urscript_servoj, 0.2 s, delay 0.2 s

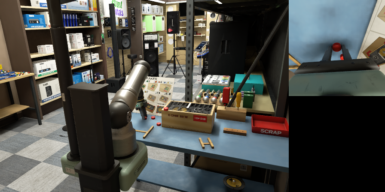R joints -5 65 27 69 -44 62 -47, 655 160 18, 0 -24 -97, 100 0 0, 32. Torso joints 548. Base. Camera -688 -463 655, 86 40 -31, 40 -91 -4
servoj([-0.0788, 1.1415, 0.4736, 1.1961, -0.7623, 1.0803, -0.8184])
rq_move(180)
set_torso([0.548])
set_base([0.000, 0.000, 0.0000])

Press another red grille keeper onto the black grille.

servoj([-0.0745, 1.1301, 0.4756, 1.2009, -0.7586, 1.0857, -0.8230])
rq_move(212)
set_base([0.000, 0.000, 0.0003])
